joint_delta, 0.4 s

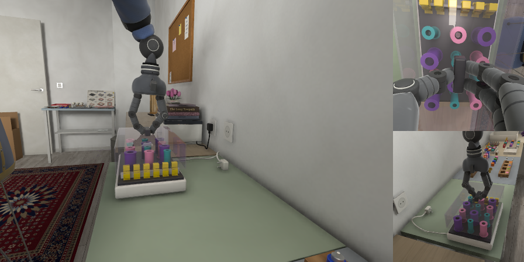R joints 130 23 -113 116 -68 33 2, 625 -32 173, -6 0 -100, -100 1 6, 11, tips 0 -16 175, 15 17 177, -15 17 177. Torso joints 503. Base. Camera 556 -750 301, 32 93 -18, 95 -32 4

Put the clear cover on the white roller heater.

R493501498506507489504489t500540475i500466483m500467483 B500500500
